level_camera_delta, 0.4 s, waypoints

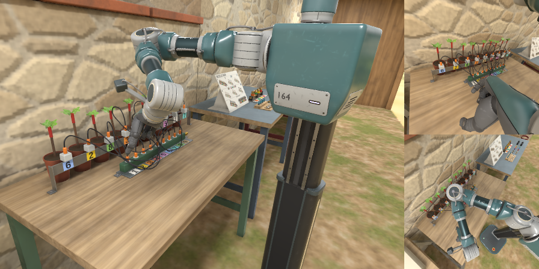R -196 303 661, -42 90 -8, -19 -1 98, 42, tips 15 8 124, 15 85 125, 6 43 74, -10 40 66, -22 39 59. Base. Camera 558, 2 37 93, 100 -6 0

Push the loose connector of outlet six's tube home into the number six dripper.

R498502499500500500499t500501500i500500500m500500500r500500499l501500499 B500500500
